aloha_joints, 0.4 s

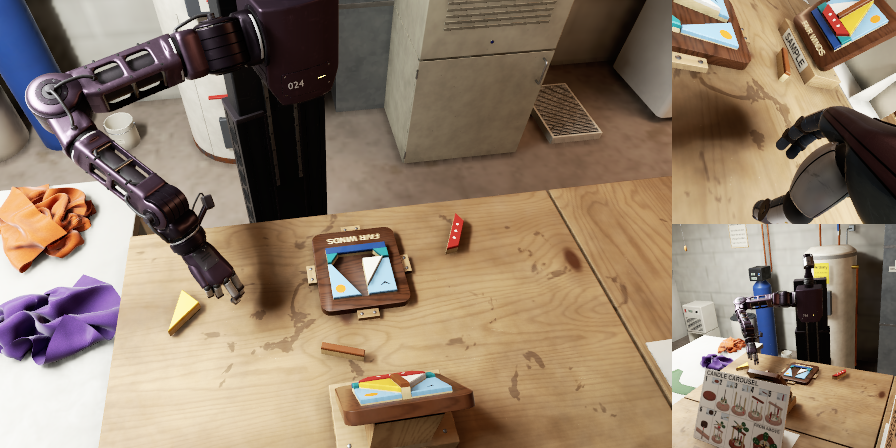R joints 119 90 -143 117 68 -33 17, 404 -332 64, -1 0 -100, 94 35 -1, 50, tips 12 8 105, 20 71 105, 5 71 105, -8 34 55, -18 32 50. Torso joints 706. Base. Camera 943 -378 874, -55 30 -78, 48 88 0
[2.072, 1.565, -2.500, 2.049, 1.186, -0.571, 0.290, 0.62, 0.012, 0.008, 0.105, 0.020, 0.071, 0.105, 0.005, 0.071, 0.105, -0.008, 0.034, 0.055, -0.018, 0.032, 0.050, 0.706, 0.000, 0.000, 0.000]

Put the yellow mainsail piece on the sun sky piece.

[2.028, 1.633, -2.407, 1.756, 2.028, -0.752, -0.982, 0.62, 0.013, 0.008, 0.105, 0.020, 0.071, 0.105, 0.005, 0.071, 0.105, -0.008, 0.034, 0.055, -0.017, 0.032, 0.050, 0.708, 0.000, 0.000, 0.000]
